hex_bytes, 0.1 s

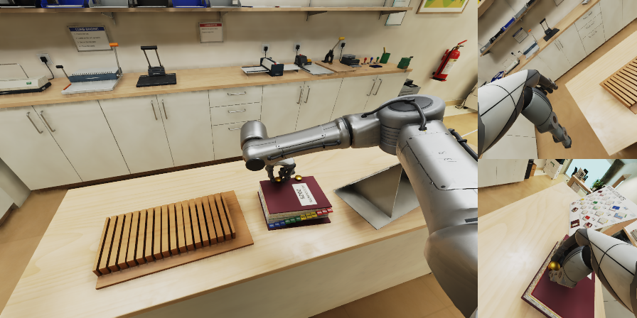R 144 507 531, 0 100 0, 97 0 25, 18, tips 16 33 134, 26 67 135, 7 68 135, -11 47 60. L -565 211 176, 0 100 0, 21 0 -98, 104, tips 9 10 133, 25 -112 135, 6 -113 135, -11 -113 131. Base. Head -12 38. Camera 588, 0 62 79, 100 0 0

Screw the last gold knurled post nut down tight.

8087FD7D17FD8056BFD09800800800800800800800800800800800800800800800800800800000800800800800800800800800800800800800800800800800800
